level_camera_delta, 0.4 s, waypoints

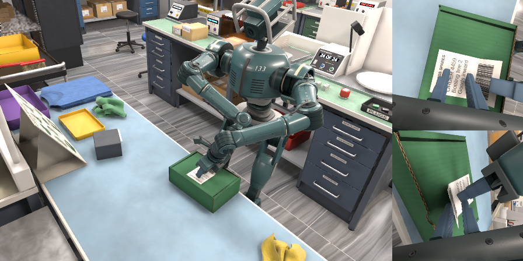R 94 770 925, -57 56 -60, -38 -83 -41, 16. L 53 783 877, -31 90 29, 69 1 72, 28. Base. Camera 1726, 2 56 83, 100 -4 0

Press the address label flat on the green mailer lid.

R505491531502497490500 L501505499500500499501 B500500500
